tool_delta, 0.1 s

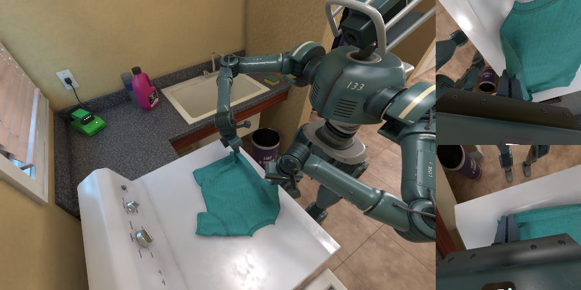R 35 685 630, 25 96 14, 47 1 -88, 2. L 162 641 418, -12 97 23, -99 -14 10, 3. Base. Camera 1686, -5 71 70, 100 8 0

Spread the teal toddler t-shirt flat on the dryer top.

R490499496500504500498 L512519497498497488502 B500500500
